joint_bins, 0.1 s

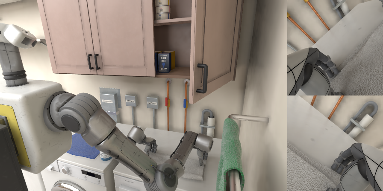R joints 12 37 5 77 42 -56 -13, 616 -579 21, 3 0 -100, 100 3 3, 44, tips 14 22 133, 25 82 135, 6 82 135, -11 81 132. L joints 66 -11 -101 57 27 -60 98, 581 -272 22, 4 -1 -100, -97 23 -4, 44, tips 14 -22 134, 25 -82 135, 6 -83 135, -11 -78 132. Torso joints 889. Camera -328 -644 754, 87 38 -32, 39 -92 -5

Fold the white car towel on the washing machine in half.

129 128 128 127 128 128 128 146 127 127 128 128 128 128 128 128 128 128 128 128 128 128 128 127 128 129 128 148 128 128 128 128 129 129 128 132 129 128 128 128 128
